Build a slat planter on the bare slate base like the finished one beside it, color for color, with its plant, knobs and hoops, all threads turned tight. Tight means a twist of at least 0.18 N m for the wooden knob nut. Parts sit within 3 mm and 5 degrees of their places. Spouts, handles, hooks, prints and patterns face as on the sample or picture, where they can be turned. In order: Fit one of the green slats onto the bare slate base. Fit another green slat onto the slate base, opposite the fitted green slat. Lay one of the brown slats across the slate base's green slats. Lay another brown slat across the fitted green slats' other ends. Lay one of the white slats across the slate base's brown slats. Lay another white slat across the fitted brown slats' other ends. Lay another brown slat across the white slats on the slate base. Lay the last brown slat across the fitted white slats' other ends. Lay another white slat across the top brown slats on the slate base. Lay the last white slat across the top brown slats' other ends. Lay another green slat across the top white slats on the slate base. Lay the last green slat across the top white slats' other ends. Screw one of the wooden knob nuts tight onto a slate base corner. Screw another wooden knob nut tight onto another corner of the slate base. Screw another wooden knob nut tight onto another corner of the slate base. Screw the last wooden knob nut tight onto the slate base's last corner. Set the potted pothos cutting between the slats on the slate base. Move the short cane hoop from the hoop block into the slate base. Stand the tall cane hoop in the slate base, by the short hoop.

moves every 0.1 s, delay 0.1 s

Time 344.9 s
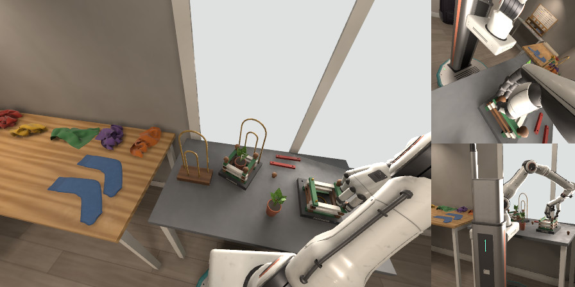C545 R629659331499600499402499478015t520550676i534583678m509589678r486560580l469559572e583550292

R501498500501494500500t500499500i500501500m500501500r500499500
R500499500500486500500t500498500i500501500m500501500
R500499501500478500500t500497500i499501500m500501500
R500500502500467500500t500493500i499506499m500505499r500500502l500499502
R500500501500458499500i499507499m500506500r500499502
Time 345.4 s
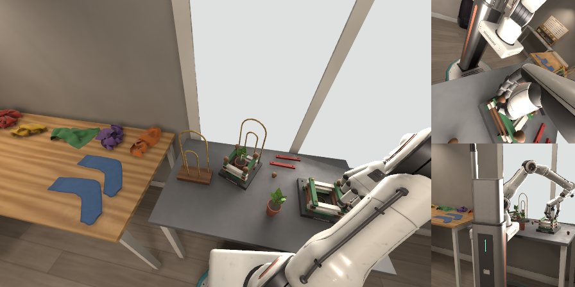C545 R630659331500600501409500459021t520547677i535587679m509592678r486560580l469559572e582550294

R499500502500455499500i499507499m500505500r500498508l501497507
R498499501499454500500t501498500i500502500m500501500l501498505
R498499501499454500500i500499500m500497500
R498499501499454499500m500495500r500500503l500500502
R498499501499454499500m500495500r500500503l500500502
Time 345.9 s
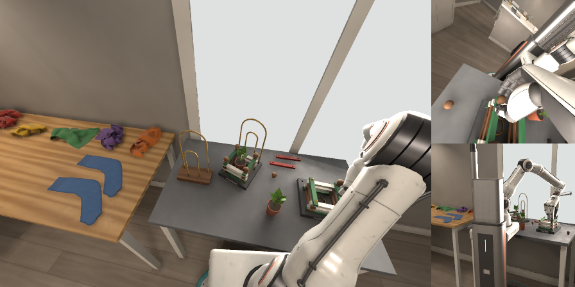C545 R630659332499600501469501405033t521541677i534593678m509597678r486558588l469556579e572546298

R498499500499455499500l501500502
R497499500500455500500r500500503l501500502
R497499500500455500500r500500503l501500502
R497499499500455499500l500500503
R496499499500454499500
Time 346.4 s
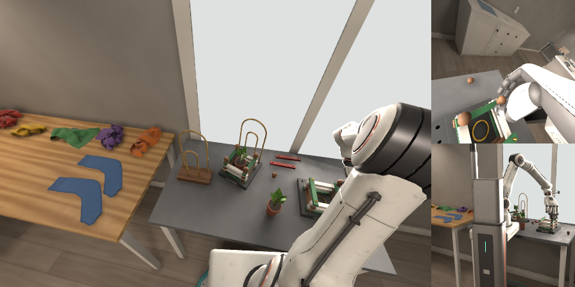C545 R629659333499600501545501411030t521541677i534592678m509592678r486558591l470556582e557536289

R497499498500454499500
R497499498500455500500r500499501
R497500498500455500500
R497500498501457499500
R497500497501467500500
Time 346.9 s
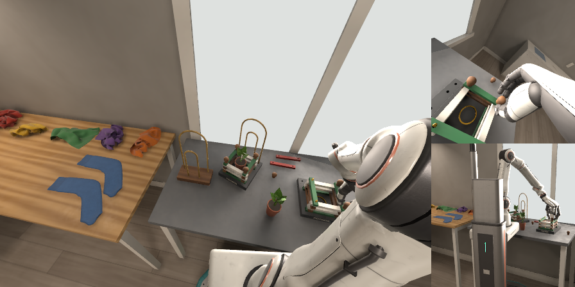C545 R628659333499600499597501477030t521541677i534592678m509592678r486557594l469556584e544530270

R498499498501477500500
R499499499501488499500
hold
hold
hold
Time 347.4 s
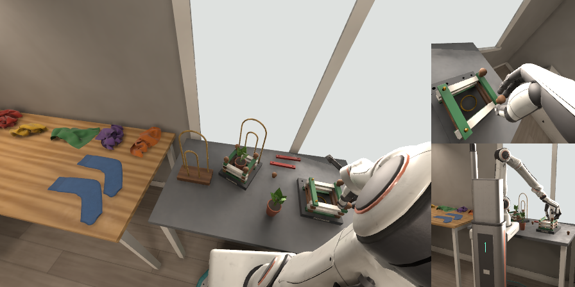C545 R627659332500600500597500522030t521541677i534592678m509592678r486557594l469556584e539529264

Rt500503500i500497500m500498500
Rt500505500i500495500m500495500
R500500500500501500500t500505500i500495500
R500500500500502500500t500505500i500495500m501500500
R500499500500503500500t500504500i500495500m500501500
R500499500500505500500t500504500i500497500
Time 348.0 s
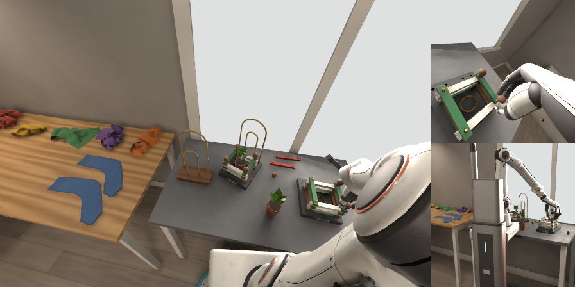C545 R627659332500600500598500521021t521546677i534587678m509589678r486557594l469556584e539529264

R500500500500512500500t500504499i499497499m500496499r499500499
R500500501500522500500t502514495i499493497m500492497r500501496l501500497
R501499501499534500500t503523491i498488495m499488495r500500496
R502499501499543500500t503525491i498488496m499488495r500500496l501501496
R502499501500546500500m499488495r500500496l501501496
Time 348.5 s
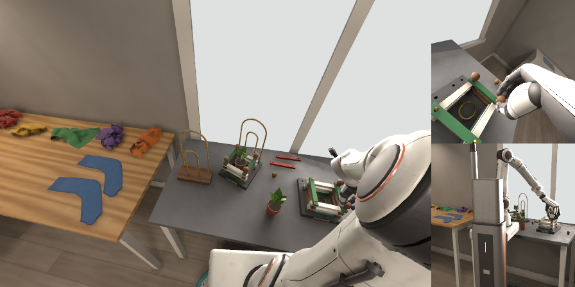C545 R627659332500600501599500486016t521549676i534584678m509588677r486557591l470556582e543529269

R502498501500547500500m500489496r500500496
R503498501499546501500i498489496r500501496l500501497
R503498501499546501500r500501496l500501497
R502498500499540501500
R502498500500533500500r499501496l500501497
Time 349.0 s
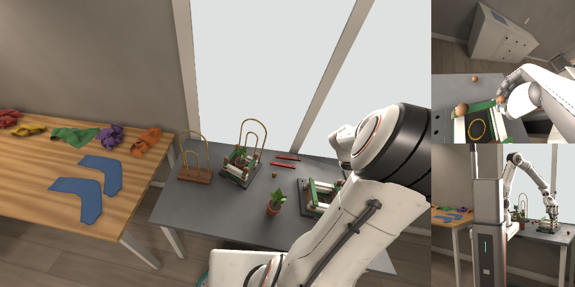C545 R628659333501600501559500419015t521549676i534583677m509588678r486557586l470558577e556536289

R502498500500529500500
R502498500500528501500r499501497l500501497
R502498500501528501500
R502498499501528500500t505524492m499487495r500502498
R501498499501527500500
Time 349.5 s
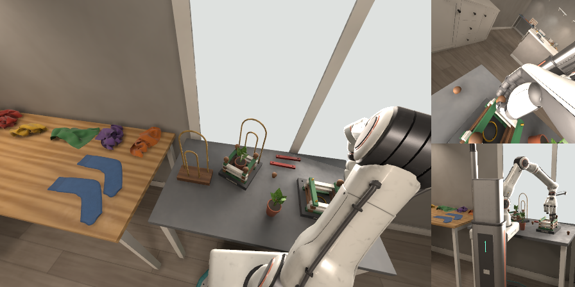C545 R629659332500600499495499400015t520550676i534583677m509588678r486558580l469559573e567544298

R501498499501527500500
R501498499501528500500
R501498499501527500500
R501498499501527500500
R501498499501528500500
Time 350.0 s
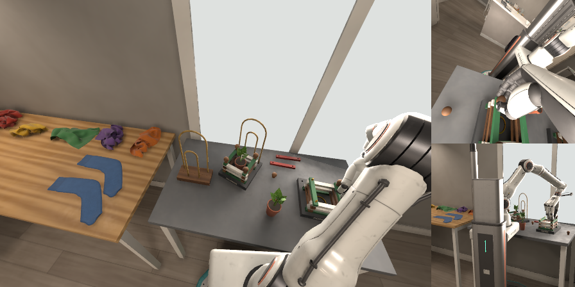C545 R629659332501600499450500413014t521550676i534583677m508589678r486560580l469559572e576549299

R500498499501527500500
R500498499501528500500
R500498499501528500500
R500498499501527500500
R499498500501521500500
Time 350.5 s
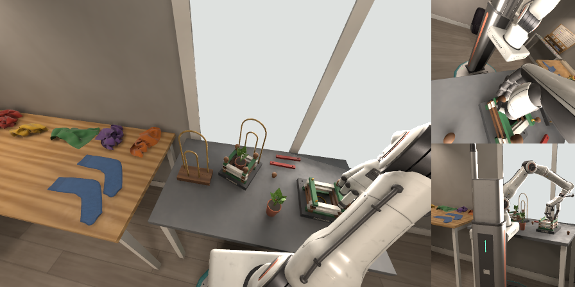C545 R629659331500600499410500455014t520551676i535583677m508589678r486560580l469559572e582551295

R499498500501514500500t507522492m500485493r500502499
R499498500501507500500
hold
R499498501501501499500
hold
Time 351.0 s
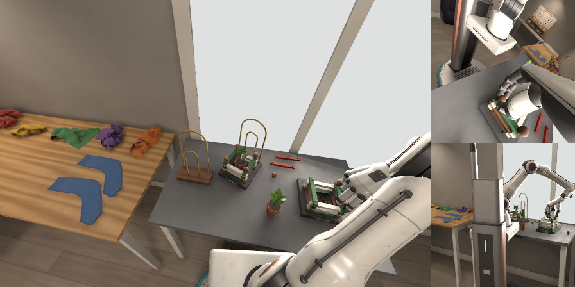C545 R629659331499600499403499478014t520551676i535583677m508589678r486561579l469559572e583550292

hold
R500498500501499500500t506517494i497491497m500489495
Rt502506498i499497499m500496498
Rt500499500i500501500m500501500
R499498501500498499500t500499500i500501500m500501500
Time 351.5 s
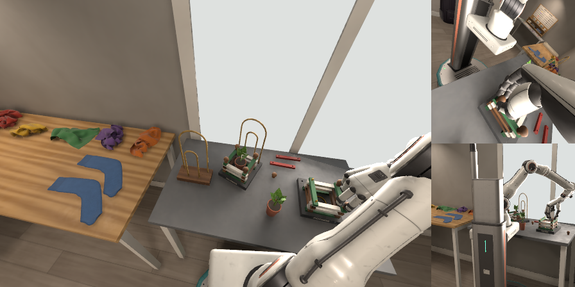C545 R630659331500600500403500478015t520551676i535584678m508590678r486561579l469559572e583550292

R499498501500497499500t500498500i500501500m500501500
R499499500500494500500t500498500i500501500m500502500
R500499500500486500500t500494500i499505499m500504499r500499502l500499502
R499499501500475500500t501494500i499505499
R498500501500463500500t501495501i498505500m500502500r500497508l501497507
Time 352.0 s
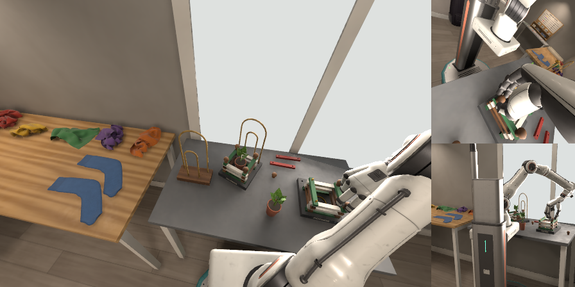C545 R630659331500600500406500467023t520547676i535588678m508593678r486561579l469559572e583550293

R499500501500454500500t501497501i499502501m501499500r500498505l501498505
R498499501500450500500m501497500r500498509l501498508
R498499501499450499500i500499500r500499507
R498500500499450499500m500498500r500499507l501499505
R498499500499452499500r499500503
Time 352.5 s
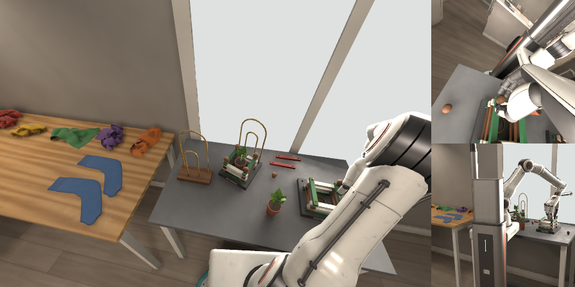C545 R629659332500600501461501408030t521541677i534592678m509593678r486558590l469556582e573547298

R498498500499461499500
R498499500499473500500
R499500499499486500500
hold
R499499500500499499500
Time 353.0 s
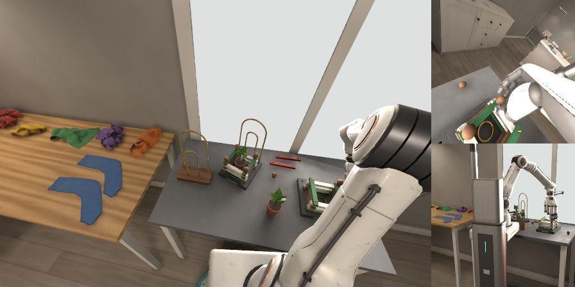C545 R629659333499600500521500402030t521541677i534592678m509592678r486557593l470555584e562540295

R499499500
hold
R500499499
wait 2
R499499498
hold
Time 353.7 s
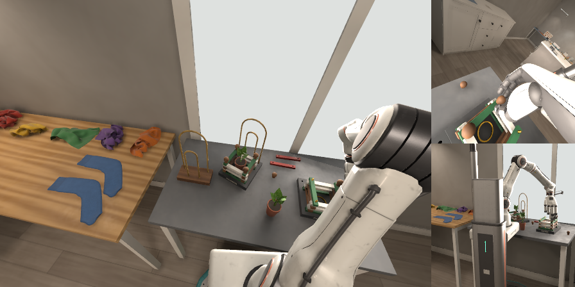C545 R629659333500600500522500403030t521541677i534592678m509592678r485557593l470555584e562540294

hold
hold
Rt500505500i500495500m500495500
R500499500500501500500
Rt500505500i500495500m500495500
R500499500500501500500t500505500i500495500m500500499
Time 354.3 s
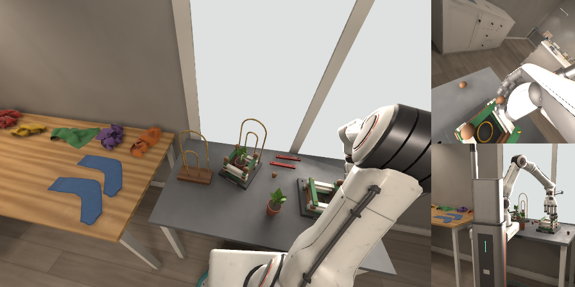C545 R629659332500600500522500402023t521545677i534588678m509590678r485557593l470555584e562540294

R500499500500502500500t500505500i500495500m500500499
R500500500500504500500t500500499i500495500
R500500499500508500500t501505498i499498499m500495499
R499499499500511500500t502515495i498494497m499490497r500500497l500501497
R499499499500516500500t503524492i498491496m499487495r500500496l501501496
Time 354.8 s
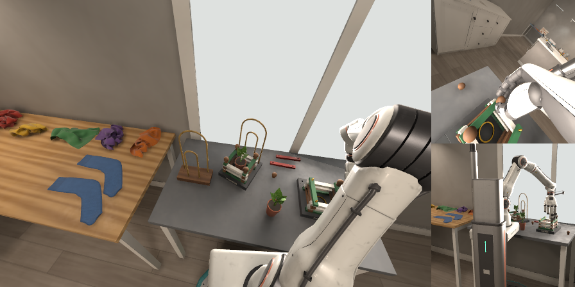C545 R629659332500600500514500401018t521547676i534583678m509590678r485557593l470555584e564541295

R500499500500520500500t503525492i498490496m499487495r500500496
R500499499500522500500r500500496l501501496
R500499499501522500500t505524492r500501496
R499499499501523500500m499485494r500501496l501501497
R499499499500522501500r500501496l500501497
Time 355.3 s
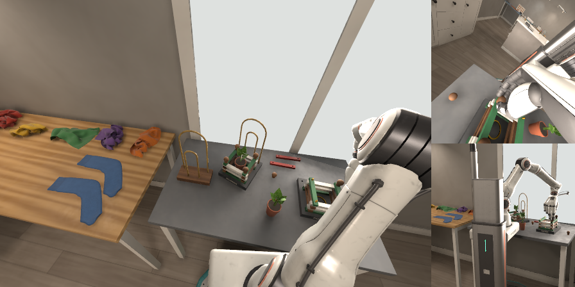C545 R629659332501600500477500403014t520550676i534581677m509590678r486558587l470557578e570545298

R498499499500517501500r500501496l500501497
R498499499501512500500
Rt506523492m500483493r500501496l500501497
R497499500500502500500
hold
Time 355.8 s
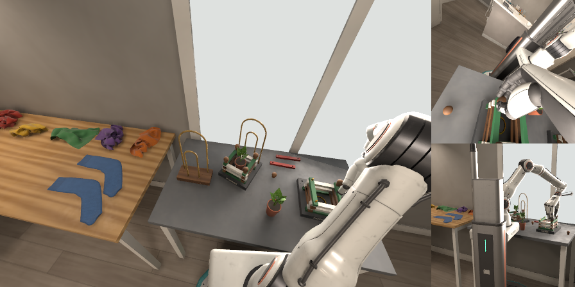C545 R630659332500600500452500412013t520551676i533580676m508590679r486559583l469558575e575548299

Rt503522492i498494498r499502499
R497499501501501500500
R497499501501504500500
R497499501500508500500
R498499500500515500500
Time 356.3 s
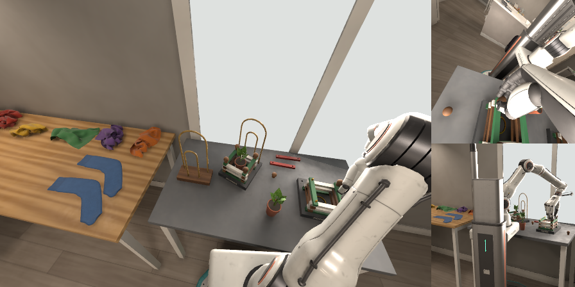C545 R630659332500600500449500414012t522551676i533580676m509590679r485561580l469559573e575548299

R498499500501520500500
R497499501501519500500t501521492m499482492r500501499
R497499502501514500500t499520493
R496499503501508500500
Rt497517494i500497499m498480491
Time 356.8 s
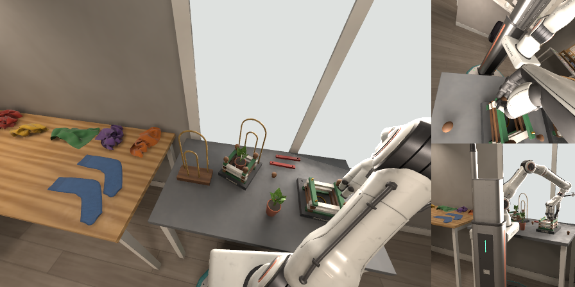C545 R630659331500600499426500433009t525555675i532578676m510591679r486561580l469559572e579550298

hold
Rt496517493i500498499
R497499503501501501500
R497499503501504501500t495517493
R497499503501508500500
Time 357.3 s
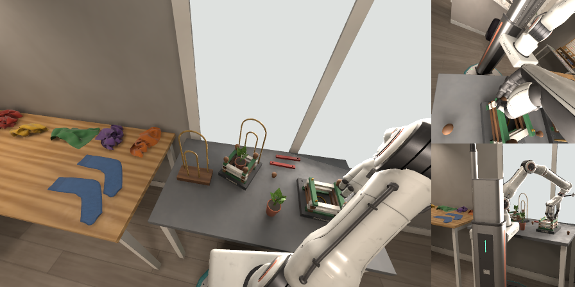C545 R630659331500600500424500435008t525554675i533577676m509591679r486561579l469559572e580550297

R496499503500515500500t494517494i499499500
R496499503500520500500
R497499503501519500500
R496499504502515500500
hold
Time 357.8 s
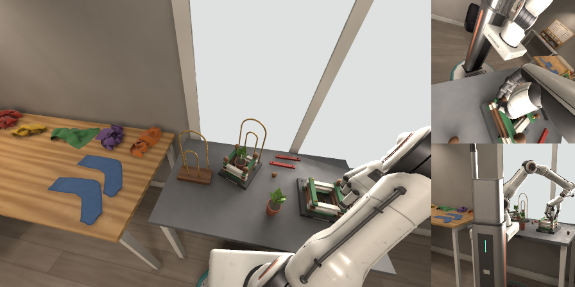C545 R630659330500600499410500457010t522553675i532577676m510592679r486561579l469559572e582551295

R497500504501503500500
hold
Ri500501500m499479490
Rt498514495m499484493
Rt499505498i500499500m499494498
R497500504501499500500t500499500i500499500m499500500
Rt500499500i500501500m500501500
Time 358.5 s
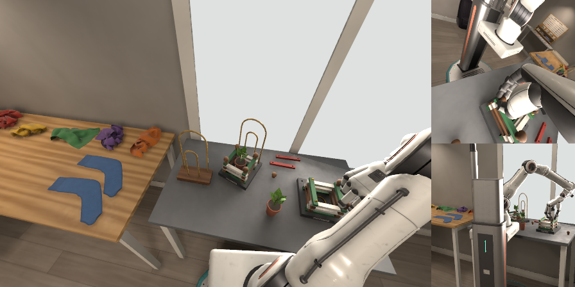C545 R630659330500600499407500465012t522552675i533578676m509592679r486561579l469559572e582550294

R498500504501499500500t499498500i499502500m500502500
R498500503501497500500t499498500i499503500m500502500
R497500503501495500500t499493500i500507500m500504499r500499502l500499502
R497500504500487500500t500493501i500510501l500499504
R499500503500477500500t500494501i500510501m500500499r500497508l501498504
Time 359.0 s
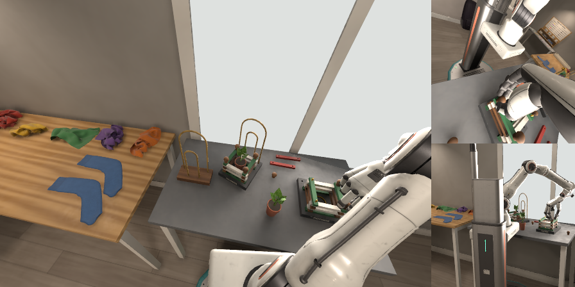C545 R630659331500600500409500458023t521547676i534586677m509597678r486560581l469558573e582550294

R499500501500467500500t500496501i500508501m500497500r500498505l501498508
R498499500500458500500i500504501m500495500r500496506
R498499501500454499500i500499500m500496500r500497505l501499505
R498499501500454499500r500498504
R498499500499454499500r500500503l501500502
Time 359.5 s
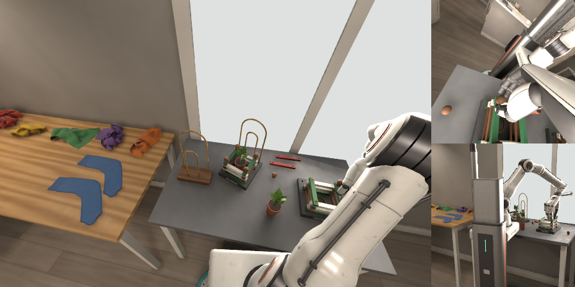C545 R629659332500600501459501409030t521541677i533594678m509593678r486555590l469556582e575548298

R498499500499456499500i500499500r500501502l501500502
R498499500499465500500r500501502
R498499500500476500500r500501502
R499499500500487499500
Rr500501501
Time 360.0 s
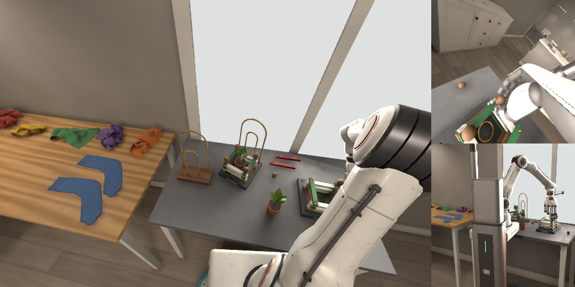C545 R628659332499600501521501402029t521541677i533592678m509592678r486556593l470556585e563540295

hold
hold
Rt500505500i500496500m500495500
hold
R499499500500501500500t500505500i500496500m500495500
Rt500505500i500496500m500500499
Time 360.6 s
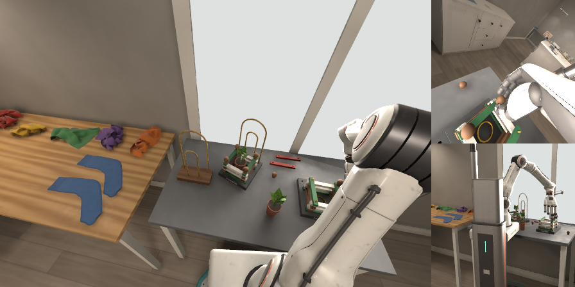C545 R629659332500600500522500402023t521545677i533589678m509590678r486557594l470556585e562540294

R500500500500502500500t500505500i500496500
R500500500500504500500t500500499i500495500m500500499
R500499499500508500500t501505498i500498499m500495499
R500499499500512500500t502515495i499495498m499490497r500501496l500500497
R500499499500516500500t502519494i498494497m499489496r500500496l501500496
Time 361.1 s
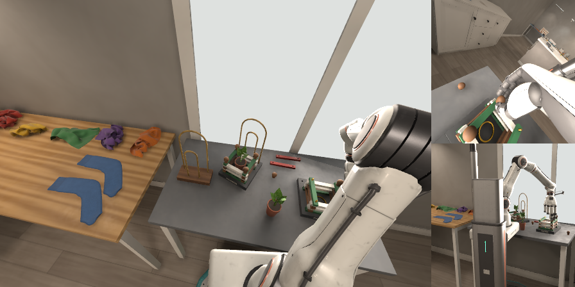C545 R629659332500600500514500401019t521548676i534585678m509590678r486557594l470556585e563541295

R500499500500520500500r500500496
R500499499500522500500i499494498r500500496l501501496
R500499499501523500500i499494498r500500496
R499499499501523500500t504517495m500489496r500501496l501501497
R499499499500521501500t506520494i498493498m500487495r500501496l500501497
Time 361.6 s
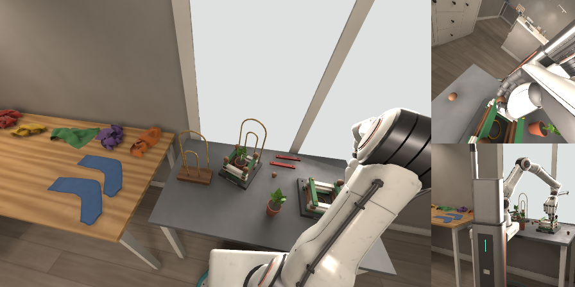C545 R629659332501600500481500402015t519550676i534584677m509590678r486557588l470556579e570545298

R499500499500517501500t506521493m500486494r499501496l500501497
R499500499501512500500t505523492i498491497m499484494r499501496l500501497
R498500499501506500500r499501497l500501497
R498500500i498492497r500501497
Rm499484493r500502498l500501498
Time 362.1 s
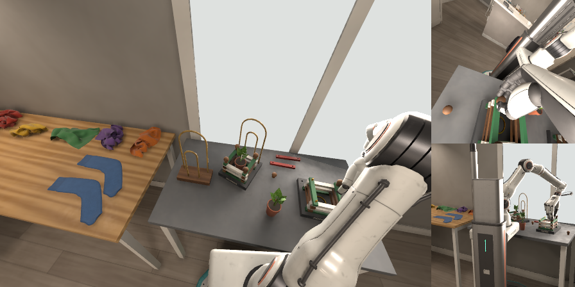C545 R629659332500600500452500413014t519551676i534583677m509590678r486558582l469558574e575548299

hold
R498500500500501500500
R498500500500504500500
R498500500500508500500
R498500500500515500500t508523492r499501499
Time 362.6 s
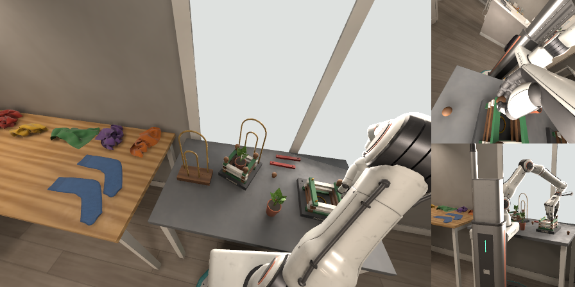C545 R630659332500600500448500415014t519551676i533583677m509590678r486560580l469559572e575548299

R498500500500520500500
R498500500501519500500
R497499501501515500500t501520493m499482493
R497499501501509501500
Rt495516494m499481492
